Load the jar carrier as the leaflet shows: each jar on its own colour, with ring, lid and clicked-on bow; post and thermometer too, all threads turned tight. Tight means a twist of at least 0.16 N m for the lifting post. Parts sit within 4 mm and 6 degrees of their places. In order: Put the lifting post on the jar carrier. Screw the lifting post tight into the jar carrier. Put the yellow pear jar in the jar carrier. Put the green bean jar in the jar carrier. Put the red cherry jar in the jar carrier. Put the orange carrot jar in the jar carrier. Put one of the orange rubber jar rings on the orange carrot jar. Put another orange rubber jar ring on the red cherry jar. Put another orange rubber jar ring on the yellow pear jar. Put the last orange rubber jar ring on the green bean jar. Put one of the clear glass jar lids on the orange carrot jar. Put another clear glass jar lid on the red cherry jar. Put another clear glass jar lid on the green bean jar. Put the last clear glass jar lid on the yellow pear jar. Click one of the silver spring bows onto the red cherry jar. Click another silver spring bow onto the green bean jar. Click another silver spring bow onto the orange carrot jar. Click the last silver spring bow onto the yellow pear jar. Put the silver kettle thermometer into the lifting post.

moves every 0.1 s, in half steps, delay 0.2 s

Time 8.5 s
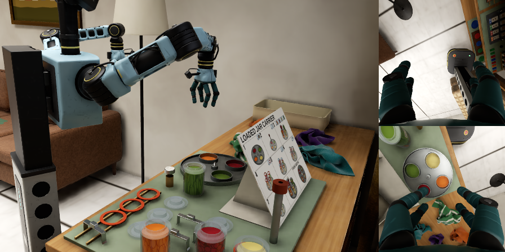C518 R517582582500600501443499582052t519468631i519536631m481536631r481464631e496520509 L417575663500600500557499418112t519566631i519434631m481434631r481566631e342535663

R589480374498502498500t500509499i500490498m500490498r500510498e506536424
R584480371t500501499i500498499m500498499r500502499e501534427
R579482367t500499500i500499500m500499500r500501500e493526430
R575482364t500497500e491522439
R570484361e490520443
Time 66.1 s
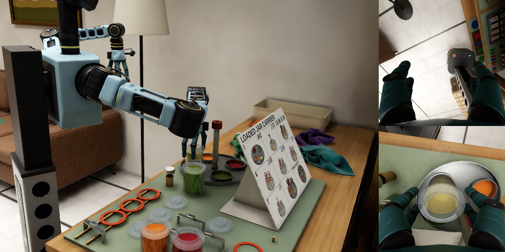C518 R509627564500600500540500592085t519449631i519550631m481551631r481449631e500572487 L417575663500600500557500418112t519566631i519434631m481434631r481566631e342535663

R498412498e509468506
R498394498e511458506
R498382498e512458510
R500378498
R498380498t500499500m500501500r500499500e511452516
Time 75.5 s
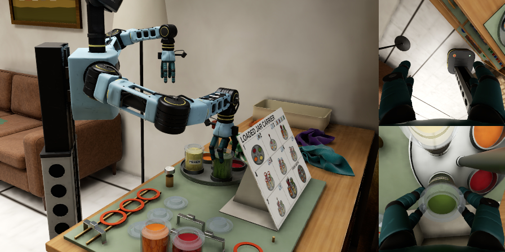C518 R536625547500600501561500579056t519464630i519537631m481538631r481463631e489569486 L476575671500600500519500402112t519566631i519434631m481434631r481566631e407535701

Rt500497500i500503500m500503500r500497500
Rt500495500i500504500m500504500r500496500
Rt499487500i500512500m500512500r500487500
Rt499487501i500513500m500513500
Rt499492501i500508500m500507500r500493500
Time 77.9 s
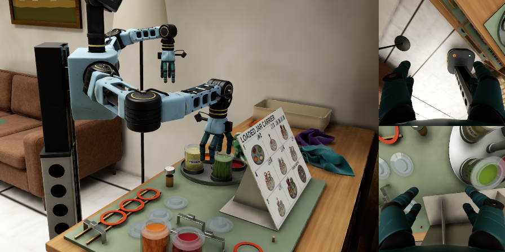C518 R526612517501600501561499579086t519449631i519551631m481551631r481449631e472561465 L476575671500600500519500402112t519566631i519434631m481434631r481566631e407535701

R470502357
R474502358
R476504358
R480504357
R484504357
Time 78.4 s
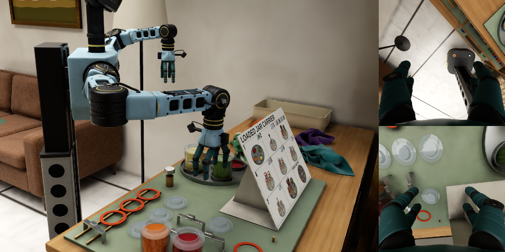C518 R520612488500600501561499579086t519449631i519551631m481551631r481449631e453555454 L476575671500600500519500402112t519566631i519434631m481434631r481566631e407535701

R488504356e460490491
R490506357e473498495
R494506357
R496508358
R500508366
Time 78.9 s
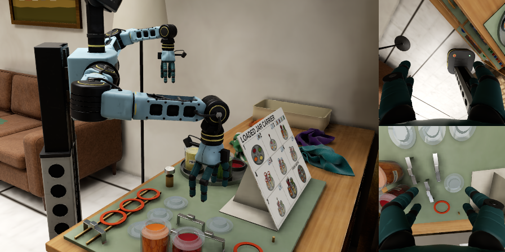C518 R517613459500600501561499579086t519449631i519551631m481551631r481449631e442551452 L476575671500600500519500402112t519566631i519434631m481434631r481566631e407535701

R502508378
R502508402
R503508428
R501506459
R501502482
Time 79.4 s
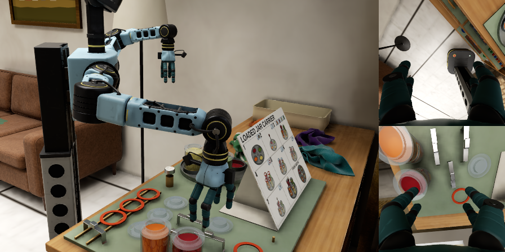C518 R518615436500600502561499579086t519449631i519551631m481551631r481449631e443552452 L476575671500600500519500402112t519566631i519434631m481434631r481566631e407535701

hold
hold
hold
hold
hold
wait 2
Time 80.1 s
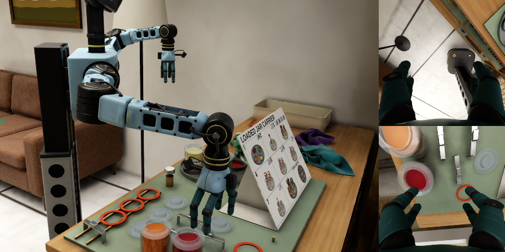C518 R518616431500600500561500579086t519449631i519551631m481551631r481449631e445553452 L476575671500600500519500402112t519566631i519434631m481434631r481566631e407535701

R498498502
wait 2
R481496495
R461494485
R436492473498498500500
R422494465
R429498468
R442502474
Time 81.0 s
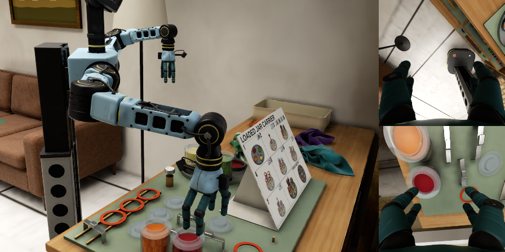C518 R512615428500600500560500580086t519449631i519551631m481551631r481449631e441551452 L476575671500600500519500402112t519566631i519434631m481434631r481566631e407535701

R465504484
R482502493
hold
hold
hold
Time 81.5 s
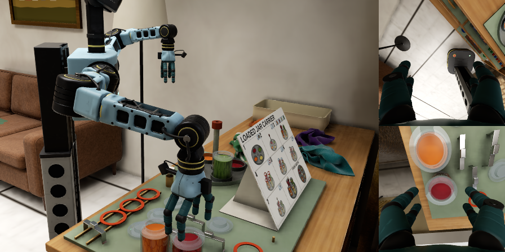C518 R503616424500600500560501580086t519449631i519551631m481551631r481449631e433548451 L476575671500600500519500402112t519566631i519434631m481434631r481566631e407535701

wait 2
R498514498
R496532499502500498500
R496552499
R496562501t500506500i500494500m500494500r500506500
R498558500t500512500i500488500m500488500r500512500
R498546500t500512500i500488500r500512500
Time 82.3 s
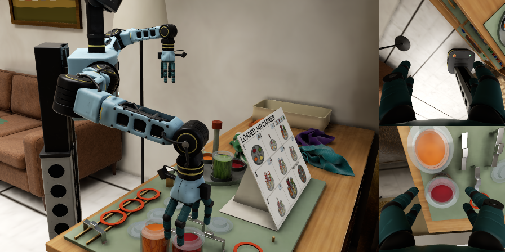C518 R503620423500600500560500580086t519449631i519551631m481551631r481449631e433549451 L476575671500600500519500402112t519566631i519434631m481434631r481566631e407535701

R498526500t500512500i500488500m500489500r500512500
Rt500501500i500499500m500499500r500501500
Rt500511499i500482498m500482498r500517498
Rt500523495i500463491m500463491r500536491
Rt500533491i500451482m500451482r500549482
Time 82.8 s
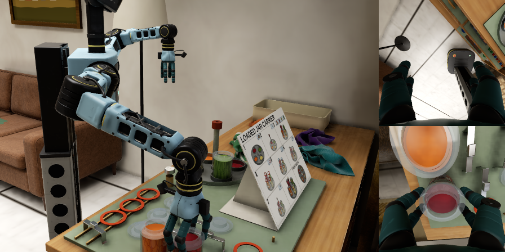C518 R503628423501600500560499580063t519461631i519541631m481541631r481460631e435550451 L476575671500600500519500402112t519566631i519434631m481434631r481566631e407535701

hold
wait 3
R498478500
R498454500e487502498
R498418502
R499388508
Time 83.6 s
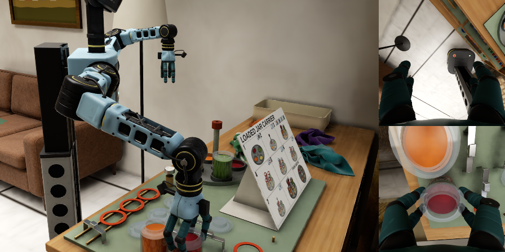C518 R503628423500600500560500580057t519464630i519537631m481538631r481463631e435550451 L476575671500600500519500402112t519566631i519434631m481434631r481566631e407535701

R504366522
R509360539
R519366561
R525382581500498500500
R533400602
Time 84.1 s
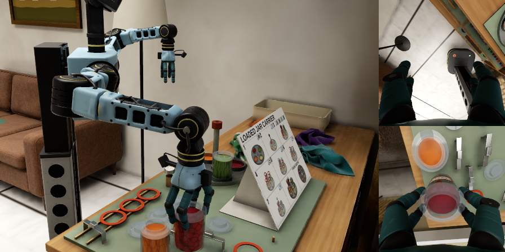C518 R504608426501600500560499580057t519464630i519537631m481538631r481463631e431548451 L476575671500600500519500402112t519566631i519434631m481434631r481566631e407535701

R535416615500496500500
R540432627
R541444633
R541456637502496500500
R542466639
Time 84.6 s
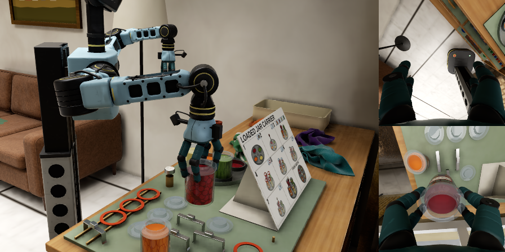C518 R510589445501600499559500581057t519464630i519537631m481538631r481463631e435548451 L476575671500600500519500402112t519566631i519434631m481434631r481566631e407535701

R544474642502496500500
R544480642
R545486644500496500500
R543490643
R543494643502496500500
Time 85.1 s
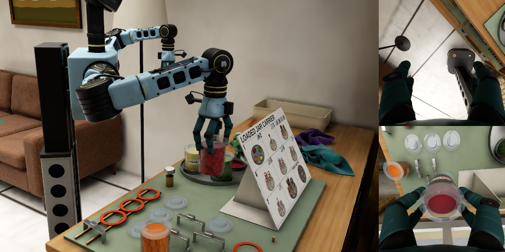C518 R520583472500600500557500582057t519464630i519537631m481538631r481463631e449551453 L476575671500600500519500402112t519566631i519434631m481434631r481566631e407535701

R542498641502496500500
R542500641e598516559
R542504641502496500500e598510569
R542506641e591498573
R542508641502496498500e585486576
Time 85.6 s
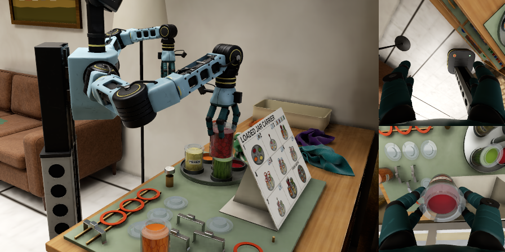C518 R529583500499600500555501583057t519464630i519537631m481538631r481463631e469556462 L476575671500600500519500402112t519566631i519434631m481434631r481566631e407535701

R542510641e580480583
R544510638500496498500e576486592
R544514638e573492600
R543518636502496498500e566498606
R541526637e557502612
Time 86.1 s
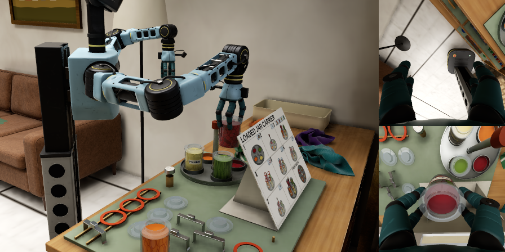C518 R538586528499600500554501584057t519464630i519537631m481538631r481463631e486555478 L476575671500600500519500402112t519566631i519434631m481434631r481566631e407535701

R541534633502496498500e550502615
R538548629e540508619
R537562621e529512615
R532582606502498498500
R526598589502498498500i501454482m501453482r501547481
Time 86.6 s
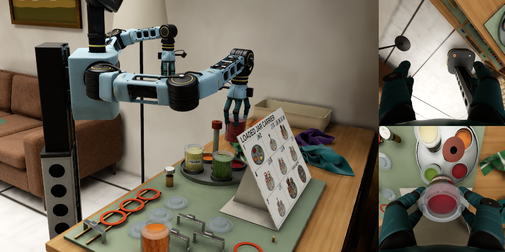C518 R547592555499600499552501585057t519464630i519537631m481538631r481463631e497555500 L476575671500600500519500402112t519566631i519434631m481434631r481566631e407535701

R519610561i501454482m501453482r501547481
R511612539i501454482m501453482r501547481
R505596515i501454482m501453482r501547481
R501574504i501454482m501453482r501547481
R499542496i501454482m501453482r501547481
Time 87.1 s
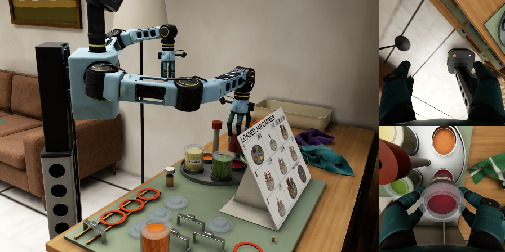C518 R553611573499600499551501586057t519464630i519537631m481538631r481463631e500561518 L476575671500600500519500402112t519566631i519434631m481434631r481566631e407535701

R497518496i501454482m501453482r501547481
Ri501454482m501453482r501547481
Ri501454482m501453482r501547481
Ri502454482m502453482r502547481
Ri502454482m502453482r502547481
